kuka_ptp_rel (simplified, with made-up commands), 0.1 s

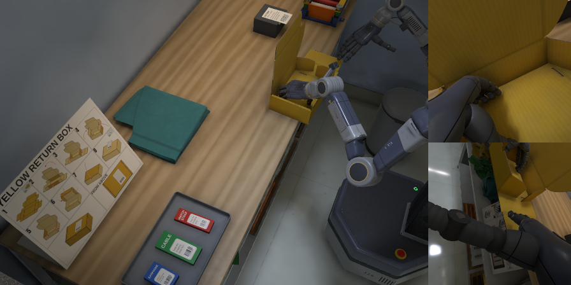R joints 85 28 -60 110 59 -103 -52, 369 -298 830, -4 -5 -100, 62 78 -6, 96, tips 122 1 31, 28 142 99, 4 153 102, -16 138 105, -33 115 94. L joints 35 40 -72 96 26 -65 46, 530 36 819, 2 -30 -95, -99 10 -5, 82, tips 15 2 124, 21 -95 126, 4 -96 125, -13 -95 122, -28 -95 107. Torso joints 521. Base. Camera 312 1185 2008, 27 -54 -79, -90 -44 -1

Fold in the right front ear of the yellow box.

R: PTP_REL {A1 -5.18, A2 3.11, A3 1.01, A4 -2.85, A5 -0.13, A6 2.00, A7 3.06}
L: GRIP(87.4)
